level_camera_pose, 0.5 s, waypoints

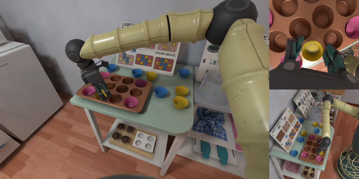R -156 414 459, 23 97 11, 43 0 -90, 72. Head 9 41. Camera 1264, 0 66 75, 100 0 0
R461603365523597511543500410072 E500500

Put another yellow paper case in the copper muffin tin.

R471596363523597511543500410082
